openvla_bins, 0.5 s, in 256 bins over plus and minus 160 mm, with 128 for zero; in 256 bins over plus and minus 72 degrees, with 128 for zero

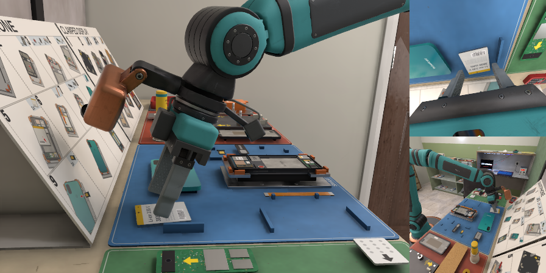R -61 81 493, -39 91 16, 24 27 -93, 64. Camera 240, 3 -96 -26

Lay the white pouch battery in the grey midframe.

128 135 130 128 128 128 147
